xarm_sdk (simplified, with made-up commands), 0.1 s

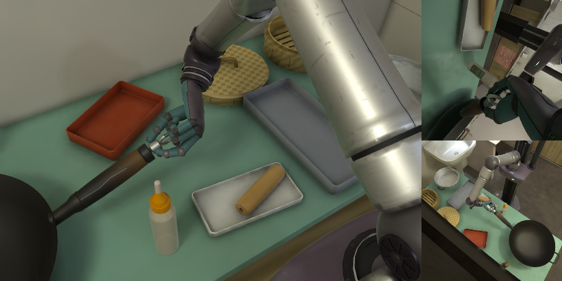R 509 121 1037, 1 94 -34, -94 -11 -32, 17, tips 15 29 125, 24 61 125, 7 62 126, -10 40 66, -21 39 60. Base. Camera 13 307 1620, 57 -36 -74, -52 -85 1
arm.set_servo_cartesian([508.8, 120.9, 1036.8, -136.4, 61.9, -43.4])
arm.set_gripper_position(152)
arm.move_thumb(14.9, 29.1, 124.7)
arm.move_index(24.2, 61.0, 125.5)
arm.move_middle(6.6, 61.5, 125.5)
arm.move_ring(-10.1, 39.7, 66.2)
arm.move_little(-21.1, 39.3, 59.6)
base.move(0.0, 0.0, 0.0)

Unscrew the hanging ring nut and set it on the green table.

arm.set_servo_cartesian([508.8, 121.6, 1037.0, -136.3, 61.9, -43.3])
arm.set_gripper_position(117)
arm.move_thumb(15.4, 33.6, 123.2)
arm.move_index(23.1, 60.0, 124.7)
arm.move_middle(6.6, 58.7, 124.4)
arm.move_ring(-10.1, 39.8, 66.4)
arm.move_little(-20.8, 39.3, 59.6)
